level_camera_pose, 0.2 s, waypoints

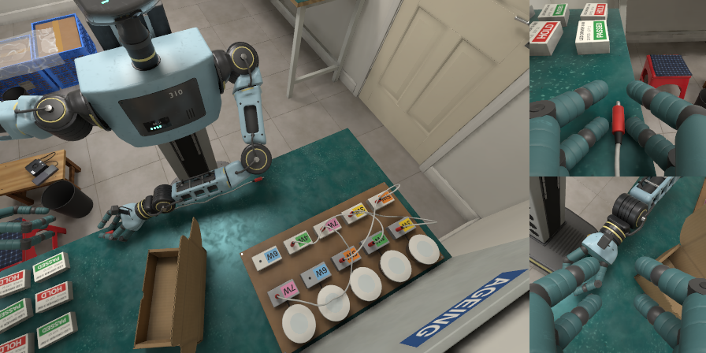R -489 554 170, 60 69 41, 77 -35 -53, 28, tips 19 -22 131, 19 22 131, -19 22 131, -19 -22 131. L -484 786 216, -86 36 -35, -38 0 93, 14, tips 19 15 131, 19 -16 131, -19 -16 131, -19 15 131. Base. Camera 816, 2 88 47, 100 -2 0
R378639292560569541577465447028t500500500i500500500m500500500r500500500 L379697304414536465462500593014t500500500i500500500m500500500r500500500 B500500500

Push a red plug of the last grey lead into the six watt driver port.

Rm500501500r500499500 L379698304414536464462500592006t500495500i500505500m500505500r500494500
